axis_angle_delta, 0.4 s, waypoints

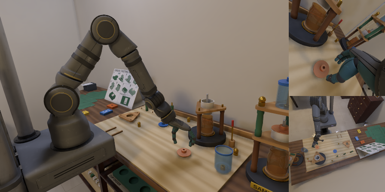R 426 -208 77, 0 0 -100, 52 -85 0, 48, tips 13 9 104, 18 69 105, 3 70 105. Base. Camera -94 -618 492, 60 74 -30, 76 -65 -8

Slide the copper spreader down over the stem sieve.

position: 0.7 0.3 -1.8; gripper: 3.7; thumb: 0.0 0.6 0.0; index: 0.0 -0.5 0.0; middle: 0.0 -0.5 0.0
base: 0.0 0.0 0.0
